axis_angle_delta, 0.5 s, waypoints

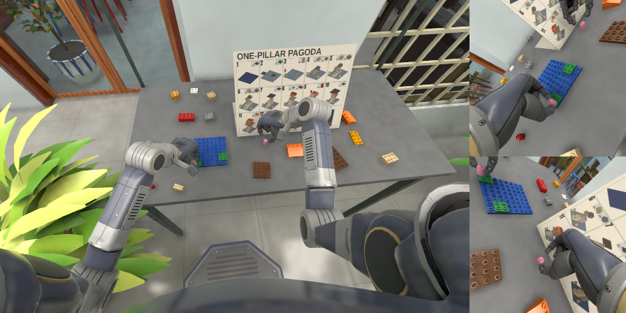R 526 -178 42, 0 0 -100, 77 64 0, 15, tips 15 26 125, 16 68 125, 6 44 75, -10 40 66, -22 39 60. L 457 97 36, 3 -2 -100, -87 49 -4, 4, tips 15 -33 124, 16 -59 126, 7 -45 62, -10 -43 56, -22 -42 51. Base. Camera 100 -8 644, 51 -6 -86, -12 -99 0

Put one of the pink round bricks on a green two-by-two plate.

right position: 0.0 0.0 -1.9; rotation: -0.03 -0.94 0.34 0.1; gripper: 0.4; thumb: 0.0 0.9 0.0; index: 0.0 -0.7 0.0; middle: 0.0 0.0 0.0; ring: -0.1 0.0 0.0; little: 0.1 0.0 -0.1
left position: 0.0 0.0 2.2; rotation: 0.66 0.74 -0.14 0.1; gripper: 1.1; thumb: 0.0 0.4 0.0; index: -0.1 -0.6 0.0; middle: 0.0 0.0 0.2; ring: 0.0 0.1 0.2; little: 0.0 0.1 0.1
base: 0.0 0.0 0.0
